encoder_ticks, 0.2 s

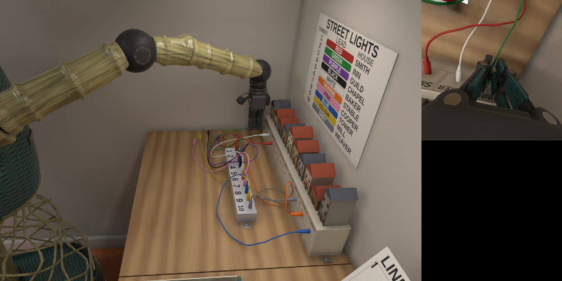R joints 112 -15 3 43 3 -66 28, 1003 19 84, 3 0 -100, 25 97 1, 10. Torso joints 558. Base. Camera 483 -939 718, 27 79 -55, 95 -32 1
3322,1882,2078,2539,2081,1292,2366,10,558,0,0,2048

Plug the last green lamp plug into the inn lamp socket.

3309,1884,2075,2515,2079,1280,2365,0,558,0,0,2048
